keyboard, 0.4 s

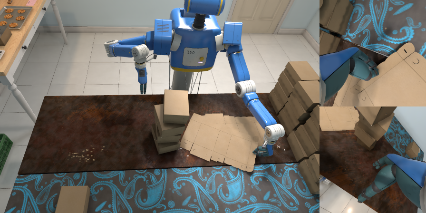R -49 962 943, -2 93 37, 6 37 -93, 96, tips 15 -12 123, 21 106 124, 4 106 125. L 629 1145 587, -46 87 20, -80 -50 34, 0, tips 15 -39 124, 23 -50 125, 4 -51 124. Base. Camera 1179, 4 78 62, 100 -5 0

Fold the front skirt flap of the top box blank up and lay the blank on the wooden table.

L> a3 r56 w7
